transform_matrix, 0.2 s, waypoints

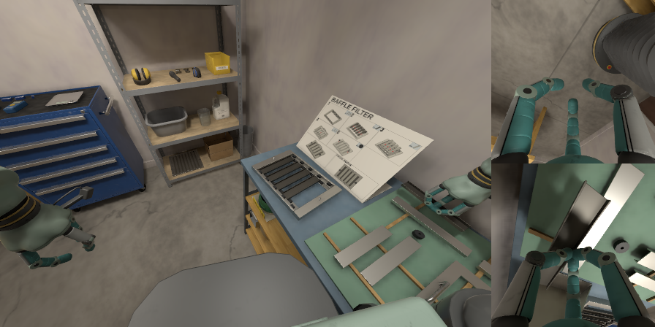R 291 -713 931, 7 2 -100, -21 98 1, 0, tips 0 -8 143, 5 3 142, -5 3 143. L 332 360 1005, 0 0 -100, -17 -99 0, 34, tips 0 25 147, 22 -12 146, -21 -13 147. Base. Camera 105 -17 1428, 72 -13 -68, -18 -98 0
right matrix: -0.974 -0.213 0.071 0.291 -0.212 0.977 0.024 -0.713 -0.075 0.009 -0.997 0.931; gripper: 0.000; thumb: 0.000 -0.008 0.143; index: 0.005 0.003 0.142; middle: -0.005 0.003 0.143
left matrix: 0.985 -0.172 0.005 0.332 -0.172 -0.985 0.001 0.360 0.004 -0.002 -1.000 1.005; gripper: 0.034; thumb: 0.000 0.025 0.147; index: 0.022 -0.012 0.146; middle: -0.021 -0.013 0.147
base: 0.000 0.000 0.000

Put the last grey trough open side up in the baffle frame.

right matrix: -0.998 -0.005 0.065 0.280 -0.005 1.000 0.012 -0.663 -0.065 0.012 -0.998 0.951; gripper: 0.029; thumb: 0.000 0.015 0.127; index: -0.023 -0.013 0.116; middle: 0.023 -0.013 0.115
left matrix: 0.986 -0.167 0.003 0.331 -0.167 -0.986 -0.003 0.361 0.003 0.003 -1.000 1.005; index: 0.022 -0.012 0.147
